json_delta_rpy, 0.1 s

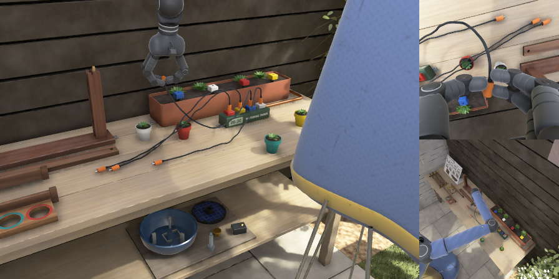R 843 -181 244, 18 -3 -98, 53 84 7, 4, tips 0 -14 156, 15 11 158, -15 15 160. Base. Camera -83 630 687, 59 -66 -47, -74 -67 2

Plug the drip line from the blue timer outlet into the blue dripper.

{"arm": {"position": {"x": 6.9, "y": -8.5, "z": 5.9}, "rotation": {"roll": 2.5, "pitch": -4.3, "yaw": -9.1}, "grip": 0.00}}
